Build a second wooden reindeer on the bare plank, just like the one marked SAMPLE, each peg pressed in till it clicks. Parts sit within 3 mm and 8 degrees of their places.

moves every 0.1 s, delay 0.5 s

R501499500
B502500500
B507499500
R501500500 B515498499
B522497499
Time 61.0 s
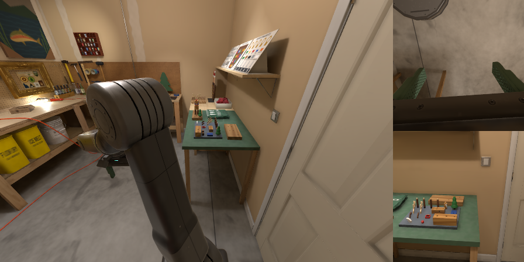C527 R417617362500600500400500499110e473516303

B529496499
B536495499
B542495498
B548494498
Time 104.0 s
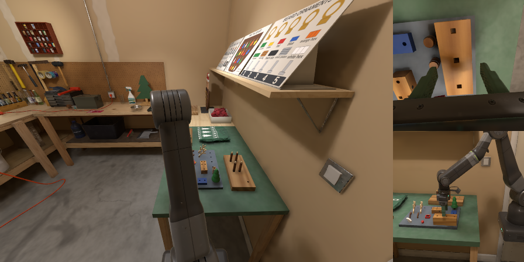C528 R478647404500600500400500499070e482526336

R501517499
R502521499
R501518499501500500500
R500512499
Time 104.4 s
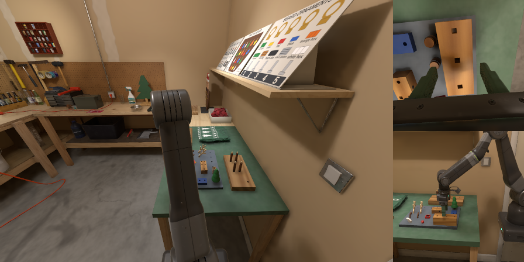C528 R478647404500600500400500499070e482526336

R500505499
hold
hold
R501499499500500500460
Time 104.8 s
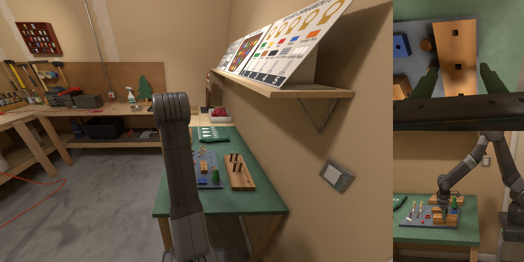C528 R479656404499600500400499498070e481529341

R501499499500500500460
R500499499500500500460
hold
R500500499500500500460
R501500499500500500490
R501500499500500500490
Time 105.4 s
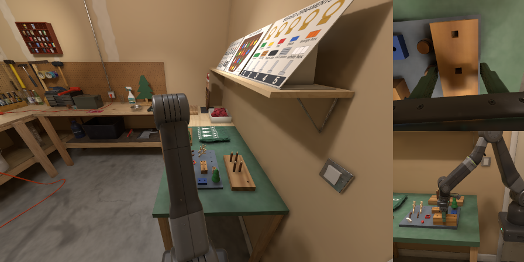C528 R479657404499600500400499498070e481530342

R501500499500500500490
hold
hold
R500500499
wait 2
R500494499
R501487499500501500500
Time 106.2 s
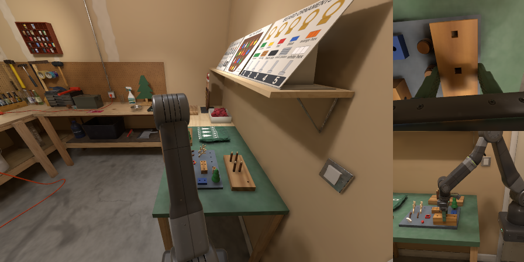C528 R479657404500600500400500498058e481530342

R505477500500505500500
R509470502500511500500
R514469503500521500500
R518473505500530500500
R521478505500533500500
R523480506500534500500
R526483506500534500500
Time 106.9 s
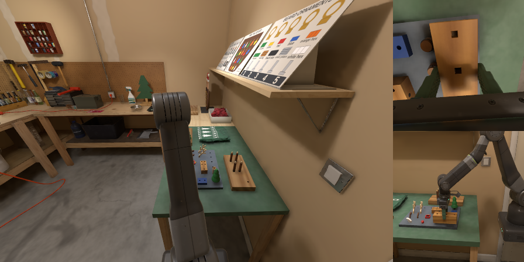C528 R480652404500600500400500502058e482528339

R527485507501534500500
R528487507500534500500
R528489507500533500500
R529491507500533499500
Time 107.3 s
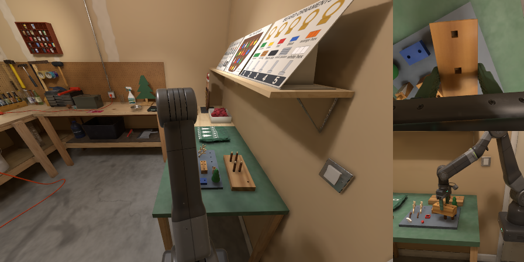C528 R487641407500600500409500541058e487524334

R529492507500534499500
R529492508500534500500
R529493508500534500500
R529494507500534500500
